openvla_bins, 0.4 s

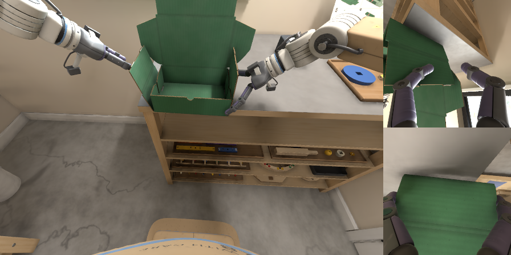R 116 -118 546, -71 33 62, -8 83 -55, 126, tips 0 -89 136, 0 88 137. L -197 -199 489, 46 3 89, -71 -59 38, 50, tips 0 34 146, 0 -33 146. Base. Head 3 52. Camera 390, 0 -61 -79

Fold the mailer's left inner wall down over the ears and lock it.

128 128 128 128 128 128 255 128 128 128 128 127 128 138 134 133 105 116 77 102 128 128 128 128 127 129 128 128 128 128 128
